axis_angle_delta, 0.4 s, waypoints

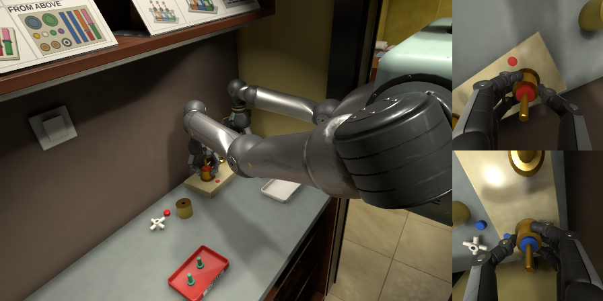R 716 -213 66, 0 -1 -100, 99 -11 0, 32, tips 0 -23 144, 23 13 144, 0 27 147, -23 16 145. L 697 17 65, -2 -1 -100, 51 86 -2, 32, tips 0 22 144, 23 -16 144, 0 -28 147, -23 -15 144. Base. Camera 13 564 664, 62 -60 -51, -73 -68 -9

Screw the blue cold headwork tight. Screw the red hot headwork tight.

right position: 0.0 0.0 0.0; rotation: -0.05 0.47 -0.88 0.4; gripper: 3.1; thumb: 0.0 -0.1 0.0; index: 0.0 0.1 0.1; middle: 0.0 0.1 0.1; ring: 0.0 0.1 0.1
left position: 0.0 0.0 -0.1; rotation: 0.33 -0.06 -0.94 0.5; gripper: 3.1; thumb: 0.0 0.1 0.0; index: 0.0 -0.1 0.1; middle: 0.0 -0.1 0.1; ring: 0.0 0.0 0.0
base: 0.0 0.0 0.0
